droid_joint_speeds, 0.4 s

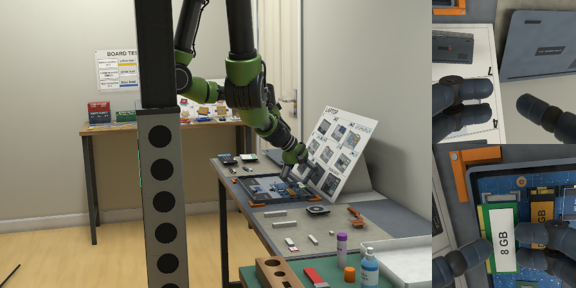R joints -63 5 64 -55 -56 -90, 363 113 835, 17 -1 -98, -98 0 -17, 18, tips 0 -18 129, 12 17 130, -12 16 130. L joints 11 -26 108 -63 -57 -65, 390 389 970, 50 27 -82, -7 96 27, 18, tips 0 19 129, 12 -17 131, -12 -17 130. Torso joints 830. Base. Camera -182 -1409 1327, 16 97 -20, 98 -17 -4

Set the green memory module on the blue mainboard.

[0.04, 0.04, -0.15, -0.01, 0.12, 0.05, 0.98, 0.000, 0.000, 0.000, 0.000, 0.000, 0.000, 0.000, 0.000, 0.000, 0.00, 0.00, 0.00, 0.00, 0.00, 0.00, 0.86, 0.000, 0.000, 0.000, 0.000, 0.000, 0.000, 0.000, 0.000, 0.000, 0.000, 0.000, 0.000, 0.000]
